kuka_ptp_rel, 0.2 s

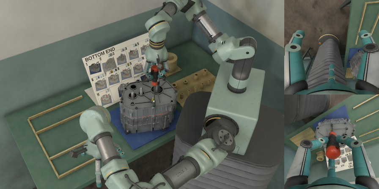R joints 126 27 -92 114 -91 110 -125, 361 -78 385, 0 0 -100, 100 -7 0, 25, tips 0 -18 146, 19 11 146, -19 11 146. L joints 117 67 -97 111 -120 128 -11, 409 369 312, 0 0 -100, 98 -19 0, 142, tips 0 82 146, 71 -41 147, -71 -41 147. Torso joints 351. Base. Camera 53 927 1295, 24 -67 -70, -94 -35 0

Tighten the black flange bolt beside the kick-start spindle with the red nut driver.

R: PTP_REL {A1 -0.05, A2 0.01, A3 0.03, A4 0.13, A5 0.00, A6 -0.06, A7 0.14}
R: GRIP(10.6)
R: SET_middle({middle_x 1.0, middle_y 1.5, middle_z -1.1})
